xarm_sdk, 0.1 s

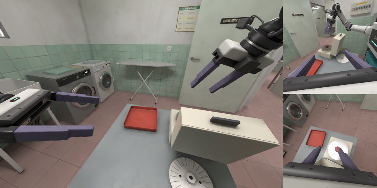R 535 -206 321, 43 27 -86, 6 -96 -27, 76. L 355 170 307, 36 -89 -29, -92 -38 3, 128. Base. Camera 160 9 482, 87 9 -49, 10 -99 0
right.set_servo_cartesian([534.8, -206.1, 321.5, -162.9, -25.5, -3.7])
right.set_gripper_position(503)
left.set_servo_cartesian([354.5, 169.9, 306.6, 173.5, -73.3, -61.2])
left.set_gripper_position(850)
base.move(0.0, 0.0, 0.0)

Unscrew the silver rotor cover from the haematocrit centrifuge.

right.set_servo_cartesian([532.4, -208.6, 316.2, -167.2, -18.1, -5.7])
left.set_servo_cartesian([390.2, 143.2, 284.0, 174.6, -71.3, -60.7])
base.move(0.1, 0.0, 0.0)
